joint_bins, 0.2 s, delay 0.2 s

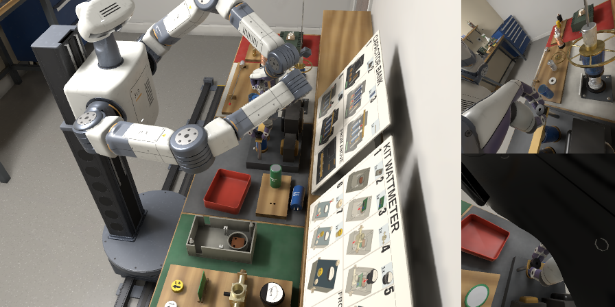R joints 100 19 -87 64 132 -113 -106, 523 -83 144, 1 1 -100, -95 31 0, 17, tips 16 30 124, 24 62 125, 6 62 126, -10 43 56, -22 42 51. L joints 130 1 -140 72 143 -106 172, 523 120 144, 1 0 -100, 67 -74 0, 17, tips 14 -30 124, 25 -62 125, 6 -61 125, -10 -43 56, -22 -42 51. Torso joints 547. Base. Camera 673 -1025 986, -18 70 -69, 98 19 -7

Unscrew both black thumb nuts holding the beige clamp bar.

132 154 124 158 134 179 196 84 127 126 128 128 132 128 128 131 128 128 127 131 128 127 130 134 139 149 161 80 140 82 84 128 129 128 127 125 128 128 123 128 128 129 131 127 128 130 128 128 128 128
